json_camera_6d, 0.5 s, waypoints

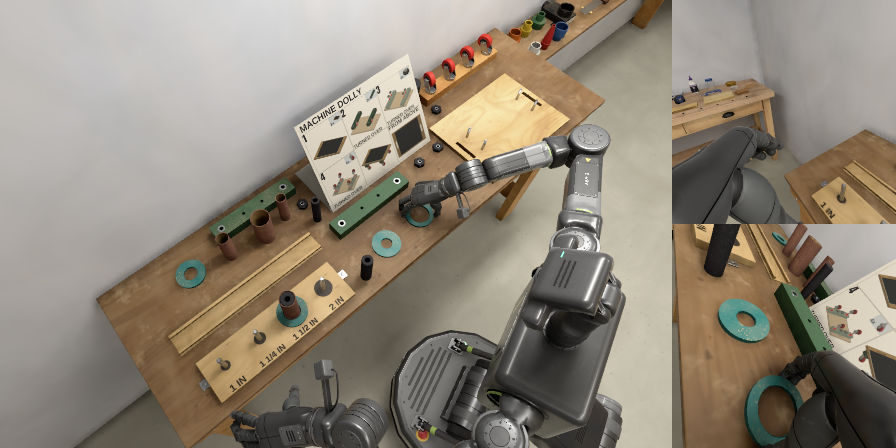R 253 -33 1349, 1 46 89, -100 -8 5, 81, tips 15 -1 124, 24 95 126, 6 94 125, -10 40 64, -21 39 58. L -129 334 830, -36 0 93, 88 -32 34, 96, tips 15 12 123, 21 -106 124, 4 -106 125, -13 -107 122, -28 -104 102. Base. Camera 1200, -3 -46 -89
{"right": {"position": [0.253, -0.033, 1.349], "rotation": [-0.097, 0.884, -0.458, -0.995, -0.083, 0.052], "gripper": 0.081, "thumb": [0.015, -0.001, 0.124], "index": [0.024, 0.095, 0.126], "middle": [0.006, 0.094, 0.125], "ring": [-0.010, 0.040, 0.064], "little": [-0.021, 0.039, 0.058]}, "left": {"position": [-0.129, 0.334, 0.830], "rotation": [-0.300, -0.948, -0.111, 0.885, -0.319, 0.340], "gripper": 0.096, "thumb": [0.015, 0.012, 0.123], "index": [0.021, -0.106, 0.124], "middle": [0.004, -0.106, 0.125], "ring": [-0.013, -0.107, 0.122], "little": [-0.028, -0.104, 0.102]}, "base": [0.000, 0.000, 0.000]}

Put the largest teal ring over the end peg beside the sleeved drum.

{"right": {"position": [0.223, -0.043, 1.279], "rotation": [-0.097, 0.884, -0.458, -0.995, -0.084, 0.048], "gripper": 0.066, "thumb": [0.015, 0.013, 0.125], "index": [0.023, 0.093, 0.126], "middle": [0.006, 0.087, 0.125], "ring": [-0.010, 0.040, 0.058], "little": [-0.021, 0.040, 0.053]}, "left": {"position": [-0.130, 0.333, 0.831], "rotation": [-0.297, -0.948, -0.112, 0.885, -0.318, 0.340], "gripper": 0.096, "thumb": [0.015, 0.012, 0.123], "index": [0.021, -0.106, 0.124], "middle": [0.004, -0.106, 0.125], "ring": [-0.013, -0.107, 0.122], "little": [-0.028, -0.104, 0.102]}, "base": [-0.001, -0.001, 0.000]}
